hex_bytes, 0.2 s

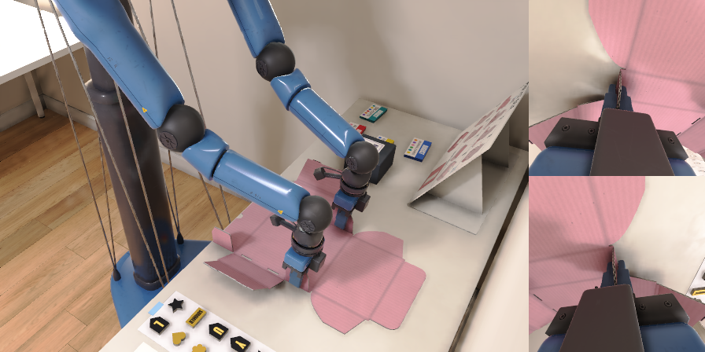R 76 909 726, -10 99 7, -56 0 -83, 6. L 201 908 913, -10 99 7, -56 0 -83, 6. Base. Camera 937, 0 64 77, 100 0 0

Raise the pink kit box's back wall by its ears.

7EC7F97ED80B8DB7FFFFF7ED8097ED7F98F4803FFF800800800
